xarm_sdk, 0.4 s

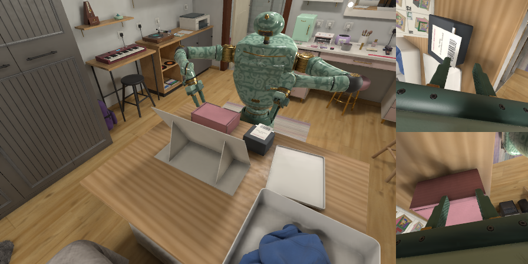R 522 -267 86, 8 42 -90, -98 18 0, 50. L 541 146 106, 68 -17 -71, -69 17 -70, 42. Base. Camera 1508 177 727, -71 -33 -62, -41 91 -2
right.set_servo_cartesian([521.6, -267.2, 86.4, -179.8, 25.3, -100.5])
right.set_gripper_position(385)
left.set_servo_cartesian([541.4, 145.6, 106.1, -135.2, -0.1, -103.7])
left.set_gripper_position(326)
base.move(0.0, 0.0, 0.0)

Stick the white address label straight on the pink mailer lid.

right.set_servo_cartesian([521.2, -267.0, 82.1, -180.0, 24.8, -100.5])
left.set_servo_cartesian([565.7, 138.9, 90.2, -135.3, -0.1, -104.2])
base.move(0.1, 0.0, 0.0)
